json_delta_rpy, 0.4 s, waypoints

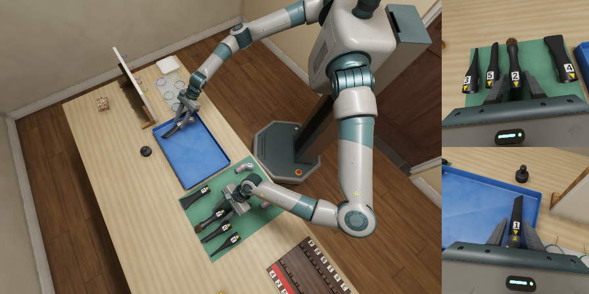R 754 206 46, 41 51 -76, 76 -65 -2, 47. L 481 654 20, 46 39 -80, 65 -76 0, 51. Camera 449 768 995, 6 -42 -90, -99 -12 -1

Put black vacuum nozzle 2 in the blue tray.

{"right": {"position": {"x": -67.2, "y": -28.0, "z": 50.0}, "rotation": {"roll": -0.8, "pitch": 2.1, "yaw": -6.4}, "grip": 0.40}, "left": {"position": {"x": -0.1, "y": 0.0, "z": 0.0}, "rotation": {"roll": 0.0, "pitch": -0.4, "yaw": -0.7}, "grip": 0.01}}
